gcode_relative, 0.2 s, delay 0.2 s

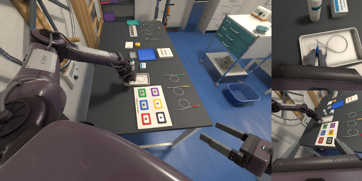R 344 -112 1082, 27 86 -42, 79 -45 -41, 110. L 576 377 822, 44 15 -88, 33 -95 0, 8. Camera 117 40 1455, 50 32 -80, 53 -85 0

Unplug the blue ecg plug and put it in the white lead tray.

T2 G91 G1 X0.0 Y0.0 Z0.0 A0.0 B0.0 C0.0 S26.5
